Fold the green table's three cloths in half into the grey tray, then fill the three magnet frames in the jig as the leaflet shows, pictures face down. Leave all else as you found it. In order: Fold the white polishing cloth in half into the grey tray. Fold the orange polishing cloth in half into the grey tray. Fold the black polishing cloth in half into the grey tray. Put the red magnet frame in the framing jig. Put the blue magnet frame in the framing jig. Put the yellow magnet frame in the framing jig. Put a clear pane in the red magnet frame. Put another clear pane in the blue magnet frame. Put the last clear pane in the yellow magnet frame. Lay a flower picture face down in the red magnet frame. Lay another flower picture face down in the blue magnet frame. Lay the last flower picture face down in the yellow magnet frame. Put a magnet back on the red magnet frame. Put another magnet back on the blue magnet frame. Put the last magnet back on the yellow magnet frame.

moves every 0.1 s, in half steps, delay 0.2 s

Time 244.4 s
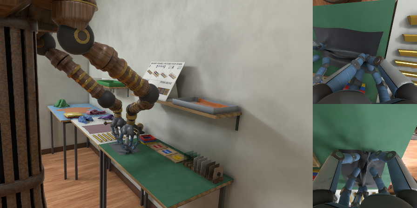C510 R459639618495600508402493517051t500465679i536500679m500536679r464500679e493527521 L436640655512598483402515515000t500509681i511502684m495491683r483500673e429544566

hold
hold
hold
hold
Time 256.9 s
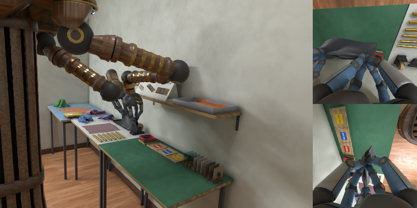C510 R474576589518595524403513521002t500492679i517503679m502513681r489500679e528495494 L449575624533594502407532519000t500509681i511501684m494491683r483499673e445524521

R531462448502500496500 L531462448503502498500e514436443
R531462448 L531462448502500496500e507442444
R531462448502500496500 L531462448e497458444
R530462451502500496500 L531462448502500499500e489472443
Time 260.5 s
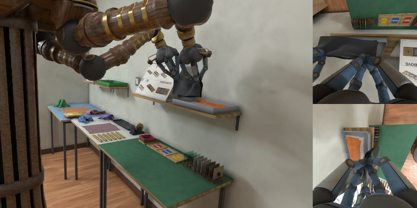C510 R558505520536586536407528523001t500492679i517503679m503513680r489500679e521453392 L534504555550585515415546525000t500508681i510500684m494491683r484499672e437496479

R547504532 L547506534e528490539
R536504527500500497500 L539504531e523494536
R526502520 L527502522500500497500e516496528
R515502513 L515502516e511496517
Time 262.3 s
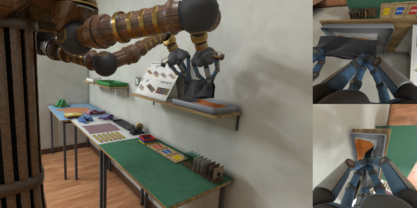C510 R572506529537585537408530524001t500492679i517503679m503513680r489500679e527455402 L548506565551585515415546525000t500508682i511500684m494491683r483500673e445492489

L494498499
hold
R496500501 L496500501
R496502501 L497502502
R497506502 L497506502
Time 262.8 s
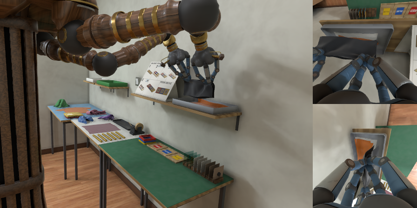C510 R572506529537585537408530524001t500492679i517503679m503513680r489500679e527455402 L548506565551585515415547525000t500508682i511500684m494491683r483500673e445492489

R498510504 L498512504
R498514504 L498516504
R498518504e504510505 L498518504
R500520503 L498520504
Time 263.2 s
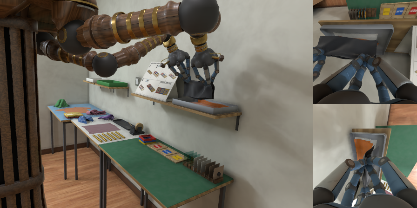C510 R572509530537585537408530524001t500492679i517503679m503513680r489500679e527457402 L548508565551585515415546525000t500508682i511500684m494491683r483500673e444494489

R500520503 L499520506
R498522504 L498522504
R498522504 L498522504
R500520503 L498520504
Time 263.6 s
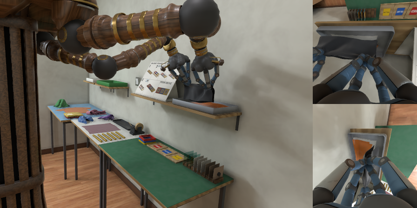C510 R573514531537585537408530524001t500492679i517503679m503513680r489500679e528459403 L549513566551585515415546525000t500508682i511500684m494491683r483500673e444497490

R498520501 L498520504
R498520501 L500520503
R500520503 L500522503e500508503
R504520505e502510503 L501520504
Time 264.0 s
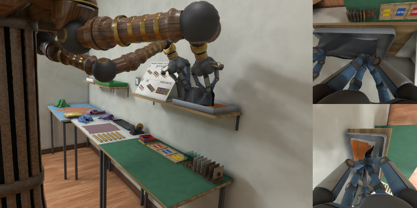C510 R574518531537585537408530524001t500492679i517503679m503513680r489500679e529462403 L549518567551585515415546525000t500508682i511500684m494491683r483500673e443499490

R506518505e505510509 L505518506
R509514508 L509516508
R509514511 L510514510
R509514511 L509514511
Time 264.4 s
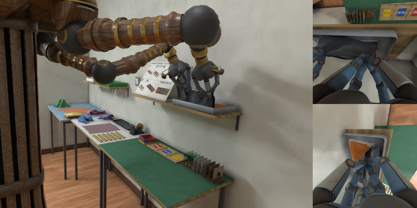C510 R575524532537585537408530524001t500492679i517503679m503513680r489500679e529465405 L551523568551585515415546525000t500508682i511500684m494491683r483500673e443501492

R510512510 L510512510
R512512509 L511512511
R513510510 L511510511
R513510513 L511512511
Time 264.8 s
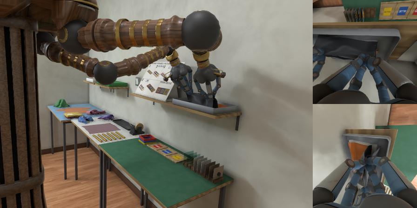C510 R578527535537585537408530524001t500492679i517503679m503513680r489500679e530466407 L554526570551585515415546525000t500508682i511500684m494491683r483500673e444502494

R511510511 L511512511
R513510510 L511510511
R513510510 L513508513
R511510511 L513510513
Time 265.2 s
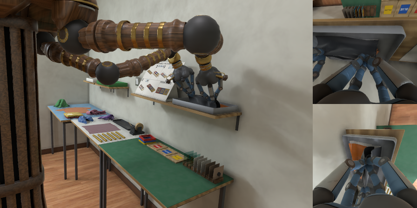C510 R582530537537585537408530524001t500492679i517503679m503513680r489500679e532469410 L558530573551585515415546525000t500508682i511500684m494491683r483500673e446503498

R513510513 L511510511
R513510513e506506518 L511510511e509494518
R513508510 L511510511e509494518
R513508510 L511510511e509498521
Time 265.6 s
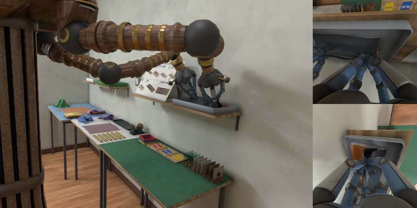C510 R586533540537585537408530524001t500492679i517503679m503513680r489500679e533471414 L561532576551585515415546525000t500508682i511500684m494491683r483500673e448502502

R511510511 L511508511e510498523
R511510511 L513508513e510494523
R513508510 L513510513
R513508510 L511510511
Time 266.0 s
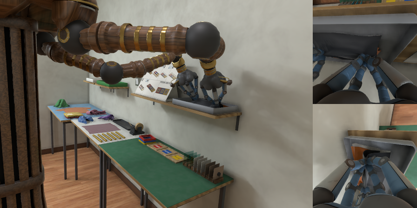C510 R589535542537585537408530524001t500492679i517503679m503513680r489500679e534472416 L565535578551585515415546525000t500508682i511500684m494491683r483500673e449502504

R511512511 L511510511
R511510511 L510510510
R509508508 L509508508
R506504505 L506504508
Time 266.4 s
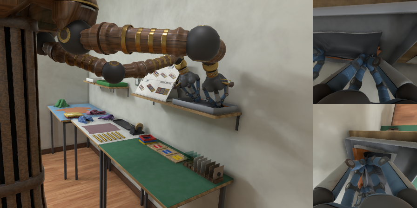C510 R593539545537585537408530524001t500492679i517503679m503513680r489500679e535474420 L569538581551585515415546525000t500508682i511500684m494491683r483500673e451502509

R504502505 L502500506
L500498503
R498498501 L498498501
hold
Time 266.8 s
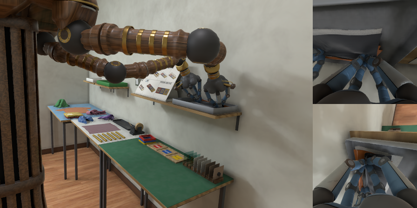C510 R595540546537585537408530524001t500492679i517503679m503513680r489500679e535475421 L571539582551585515415546525000t500508682i511500684m494491683r483500673e451501511

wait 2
Rt500521486i469497479m497466475r531500477 Lt500486492i476500488m504523488r503500499
R498496501t500506494i483497489m497483487r514500488 L498496501t500500497i490500493m504509494r499500502
R498494501t500490500i500497498m497503496r494500497 L500494503t500510498i507500495m504492496r495500504
R500492503t500491498i507498500m497511499r487500500 L500494503t500510497i511500496m504488496r494500505
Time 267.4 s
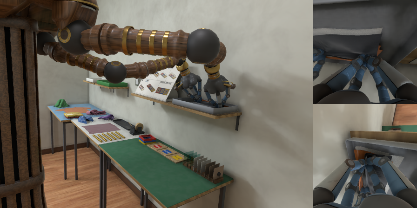C510 R595540546537585537408530524002t500492679i517503679m503513680r489500679e535475422 L571539582551585515415546525000t500508682i511500684m494491683r483500673e451501511

R501492504t500484501i508498500m498513500r487501501 L500494503t500515500i514499495m505482498r495500504
R501492504t500488501i507499501m499511502 L500492503t500509500i512500498m504485499r497500502
R500492503t500494501i503500501m500504501r497500501 L501492504t500505500i506500500m502493500
R500492503 L501492504i501500501m501499500
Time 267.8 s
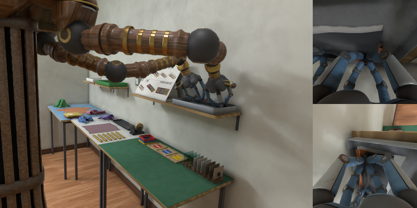C510 R596539547537585537408530524028t500476678i524500678m500524678r476500678e536474423 L572538583551585515415546525027t500524680i523500678m499477679r476500679e452500512

R502492503t500503499i497500499m500497499r503500499 L501492504
R502492503t500506498i492500496m500492496r508500496 L501492504
R501490504t500508497i489500495m500489495r511500495 L501492504m500501500
R501490504t500505498i492500496m500493496r508500496 L501492504
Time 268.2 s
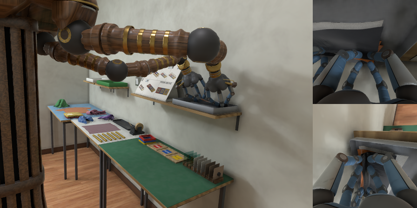C510 R597538548537585537408530524028t500476678i523500678m500523678r477500678e536474423 L573537584551585515415546525029t500524679i524500679m500475679r476500679e453499513

R502492503t500496502i506500503m500506503r494500503 L500492503
R502494503 L500492503
hold
R497496502 L498496501
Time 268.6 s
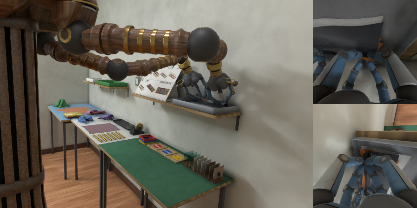C510 R598537549537585537408530524020t500479677i519500676m500519676r482500676e536473424 L574536585551585515415546525028t500524679i524500679m500476679r476500679e453498515

hold
R496496501
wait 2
R493486498 L493486498t500505500i506500500m500495500r495500500
R491474495e500486500 L491474495t500511500i511500500m500489500r489500500e503496508
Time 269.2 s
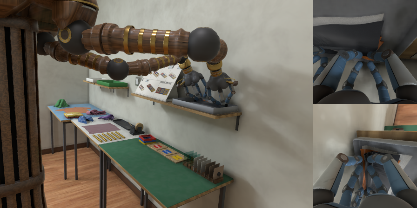C510 R599536549537585537408530524028t500476679i524500679m500524678r477500679e536473425 L574536585551585515415546525028t500524679i524500679m500476679r476500679e454498515

R484458489e499476493 L484458489t500515500i516500500m500484500r484500500e502480493
R477446483e496474485 L477450483t500517500i518500500m500482500r482500500e500474480
R462444471e491474472 L462442471t500515500i517500500m500483500r483500500e494480466
R448448462e487476460 L445448462r489500500e487492454
